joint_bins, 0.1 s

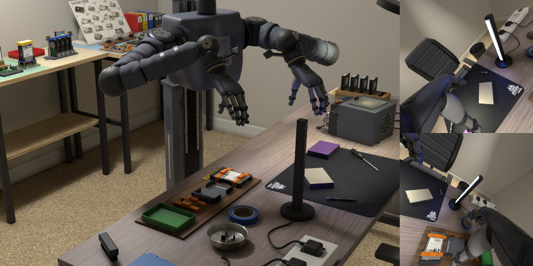R joints 72 61 -56 123 61 -89 54, 510 -252 238, 0 0 -100, 100 -1 0, 96, tips 15 -12 123, 21 106 124, 4 106 125, -13 107 122, -28 104 102. L joints 81 15 -70 96 47 -98 70, 574 -7 232, 0 0 -100, -100 0 0, 96, tips 15 12 123, 21 -106 124, 4 -106 125, -13 -107 122, -28 -104 102. Torso joints 623. Base. Camera 1744 -1285 798, -75 55 -36, 60 80 -1

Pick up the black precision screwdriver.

128 128 128 128 128 128 128 255 128 128 128 128 128 128 128 128 128 128 128 128 128 128 128 128 128 128 128 128 128 128 255 128 128 128 128 128 128 128 128 128 128 128 128 128 128 128 128 140 128 118
